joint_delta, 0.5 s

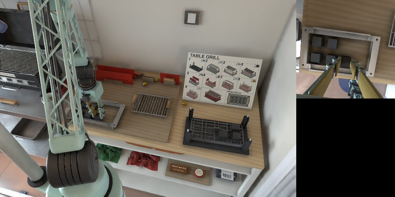R joints -32 39 140 5 1 19, 448 266 51, 0 0 -100, 15 -99 0, 39. Torso joints 153. Base. Camera -176 -402 1054, 61 32 -72, 41 -91 -5

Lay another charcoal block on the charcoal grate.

R541430506461564498491 B500500500
